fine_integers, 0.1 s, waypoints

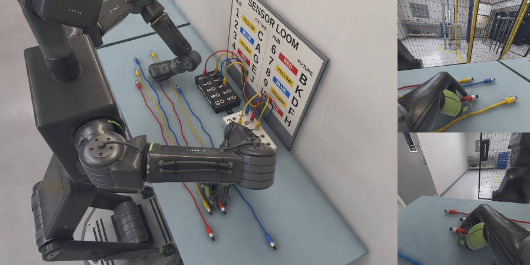R 304 -281 16, -8 -67 -74, -100 4 7, 2, tips 18 34 123, 16 58 124, 7 45 63, -10 43 56, -22 42 51. L 323 378 17, -5 67 -74, 100 -1 -8, 2, tips 18 -34 124, 16 -57 125, 7 -44 66, -10 -40 58, -21 -40 53. Base. Camera 76 -614 896, 26 55 -79, 91 -42 0
30428,-28087,1613,17586,-17737,6041,233,1780,3412,12299,1601,5822,12395,691,4466,6303,-1042,4298,5564,-2198,4172,5079,32327,37845,1712,-18124,-17315,-6118,155,1800,-3380,12440,1591,-5714,12532,656,-4355,6592,-973,-4030,5794,-2117,-4003,5289,0,0,0

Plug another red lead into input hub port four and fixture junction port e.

30402,-27891,2601,17619,-17884,5945,0,1678,4324,12002,1750,4921,12085,688,4467,6291,-1019,4247,5570,-2131,4077,5235,32454,37606,2787,-18031,-17262,-6012,91,1695,-4819,11973,1875,-4360,12033,653,-4348,6415,-992,-4044,5757,-2055,-3957,5343,-3,44,2
